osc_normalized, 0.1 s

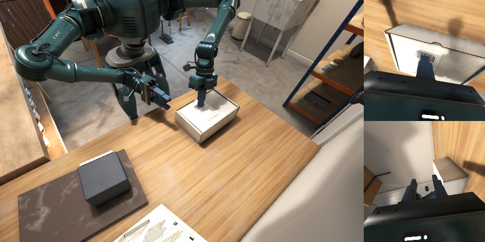R 504 -119 124, 96 28 -6, -6 -2 -100, 40. L 555 15 86, 28 -22 -93, 3 98 -22, 0. Base. Camera 902 -378 610, -47 41 -78, 60 80 5

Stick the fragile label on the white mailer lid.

[0.000, 0.000, 0.000, 0.000, 0.000, 0.000, 0.28, 0.000, 0.000, 0.000, 0.000, 0.000, 0.000, 1.00, 0.000, 0.000, 0.000]
